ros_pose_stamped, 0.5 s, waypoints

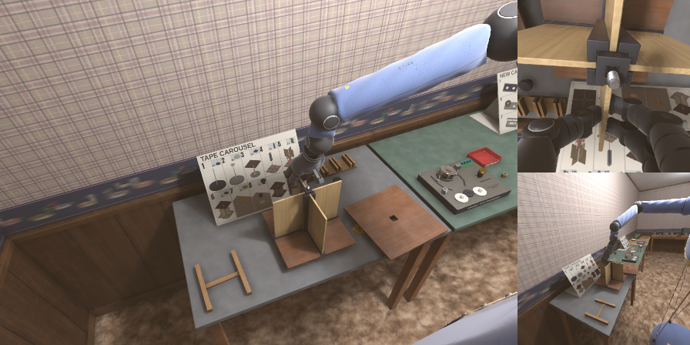R 790 145 235, 38 11 -92, -20 98 4, 0, tips 0 -12 176, 15 10 177, -15 10 177. Base. Camera 30 354 1017, 73 -6 -68, -16 -98 -8
pose: {position: {x: 0.7900, y: 0.1452, z: 0.2347}, orientation: {x: -0.095, y: 0.975, z: 0.039, w: 0.196}}
gripper: {position: 0.0000}
thumb: {thumb_x: 0.0000, thumb_y: -0.0116, thumb_z: 0.1759}
index: {index_x: 0.0152, index_y: 0.0104, index_z: 0.1775}
middle: {middle_x: -0.0152, middle_y: 0.0102, middle_z: 0.1775}
base: {forward: 0.0000, left: 0.0000, turn_left: 0.000}

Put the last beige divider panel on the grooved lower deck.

pose: {position: {x: 0.7889, y: 0.1446, z: 0.2274}, orientation: {x: -0.095, y: 0.977, z: 0.037, w: 0.186}}
thumb: {thumb_x: 0.0000, thumb_y: 0.0155, thumb_z: 0.1609}
index: {index_x: 0.0152, index_y: -0.0125, index_z: 0.1656}
middle: {middle_x: -0.0152, middle_y: -0.0127, middle_z: 0.1656}
base: {forward: 0.0000, left: 0.0001, turn_left: 0.000}
